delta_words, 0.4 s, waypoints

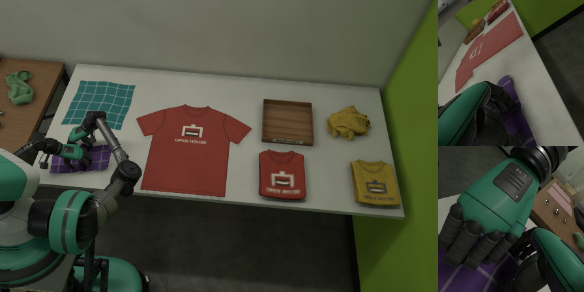R -587 1446 979, -2 100 -1, -99 -2 -15, 48, tips 14 12 124, 21 75 125, 4 75 126, -12 76 122, -28 76 109. L -577 1447 884, 2 100 1, -99 2 -15, 48, tips 14 -13 124, 21 -75 125, 4 -75 125, -12 -76 122, -28 -74 109. Base. Camera 2262, 2 82 57, 100 -2 0

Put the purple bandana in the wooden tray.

R down 3 tipaway 0 close 14t501508500i500493500m500491500r499492500l500492500 L down 3 tipaway 0 close 14t501493500i500508500m500508500r500508500l500508500 B500500500
